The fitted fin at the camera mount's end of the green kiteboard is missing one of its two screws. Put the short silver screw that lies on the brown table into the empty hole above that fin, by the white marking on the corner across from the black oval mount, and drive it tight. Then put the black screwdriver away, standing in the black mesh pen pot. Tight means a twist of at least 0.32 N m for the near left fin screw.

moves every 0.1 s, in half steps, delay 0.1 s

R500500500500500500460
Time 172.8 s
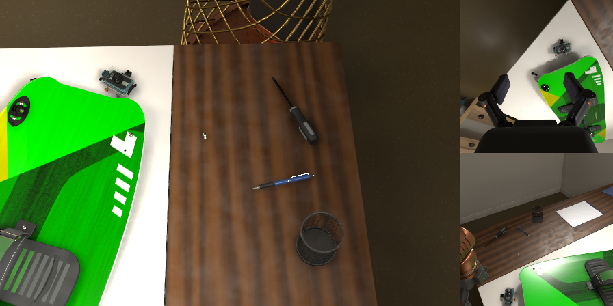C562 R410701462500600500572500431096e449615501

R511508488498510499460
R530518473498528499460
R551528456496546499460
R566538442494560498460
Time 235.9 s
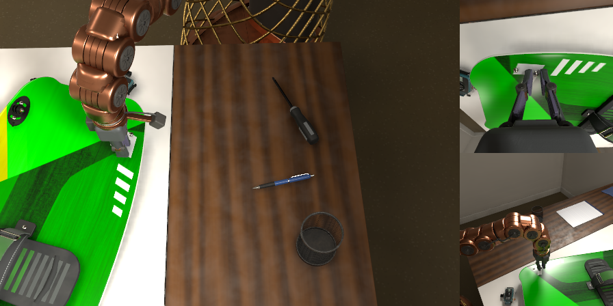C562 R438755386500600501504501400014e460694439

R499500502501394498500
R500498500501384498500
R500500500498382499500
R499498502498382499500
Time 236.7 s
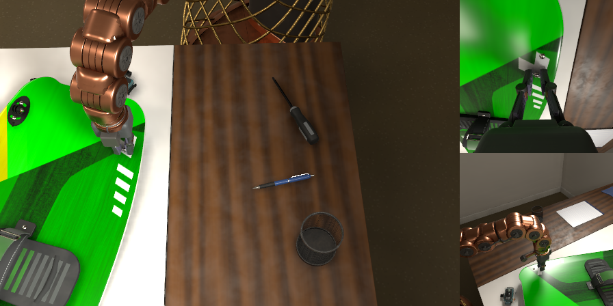C562 R438756386500600501600500509014e456690440

R500498500498388499500
R497500500500388497500
R501500498501388498500
R499500502498388499500e499500502
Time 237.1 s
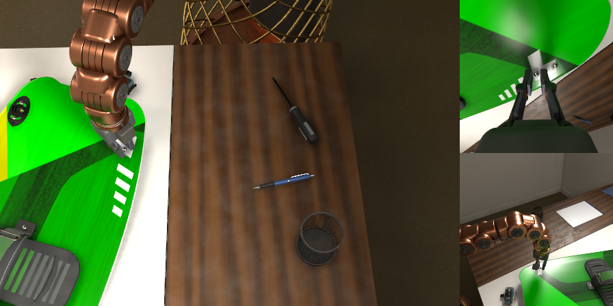C562 R438755386500600501562499578014e455686441

R500500500498388499500
R499500502500388500500
R501496498500388500500
R500498500501388498500
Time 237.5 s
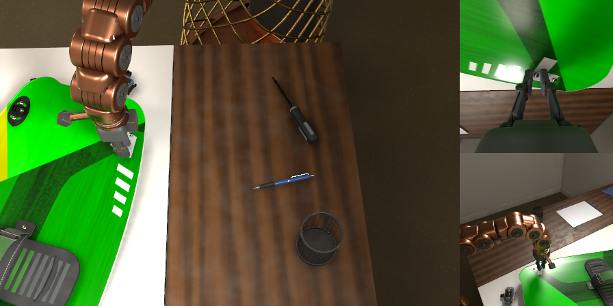C562 R438755386500600501486499599014e455686441

R500500500500388497500
R500500500498412499500
R497500500500456500500
R503500500500486500500
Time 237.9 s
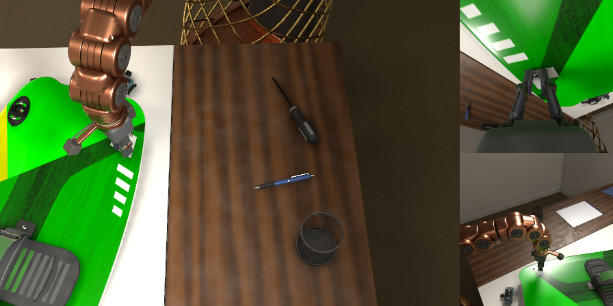C562 R438755386500600501426499567014e454686441

hold
hold
hold
R497502500500502500492e500484497
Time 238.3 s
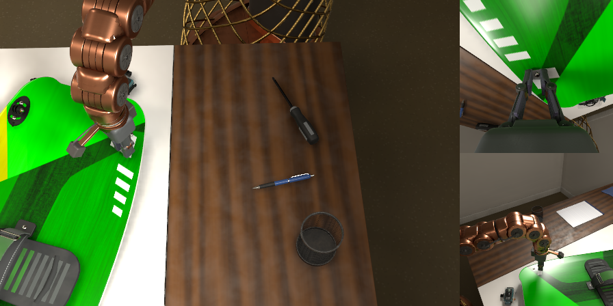C562 R438755386500600501424499565014e455687441

Re502484497
hold
hold
hold
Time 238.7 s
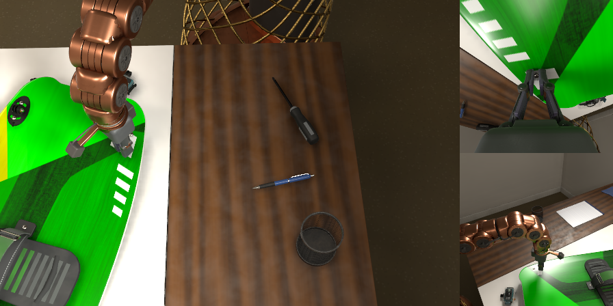C562 R438756386500600501425500566009e455685441

hold
R499500502500508500500
R499500502500548500500
R500500500502590501500
R502500501502612501500
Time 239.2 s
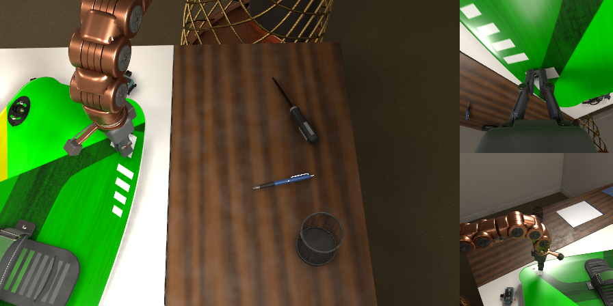C562 R438756386500600501435500576009e455684441

R502500501500618503500
R503500500499618502500
R503498500499618502500
R501498498502618501500
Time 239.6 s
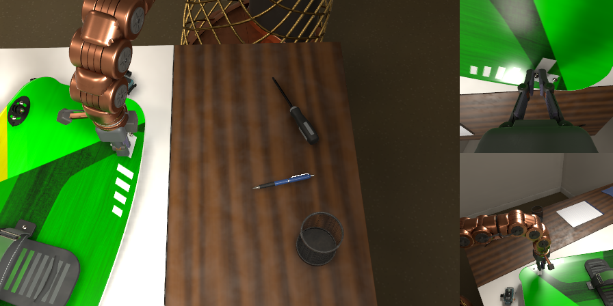C562 R438756386500600501512499599008e458680439

R501500498502618501500
R501500498500616503500
R501500498499614502500
R501500498499612502500
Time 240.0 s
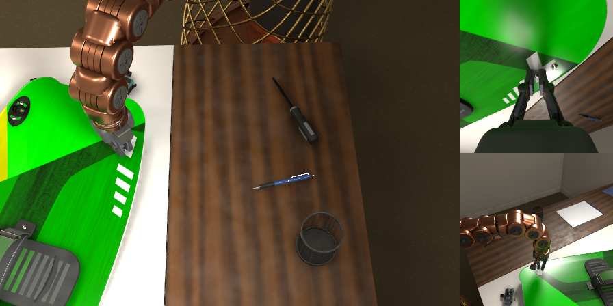C562 R438756386500600501583499556008e461684438

R501500498499612502500
R500500497499612502500
R500500497500612500500
R500500497500612500500
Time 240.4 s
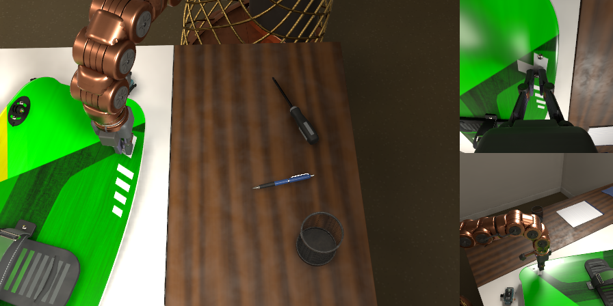C562 R438756386500600501598500478008e462687438

R498498499499612502500
R498500499499612502500
R501500498499614502500
R500500500499614502500
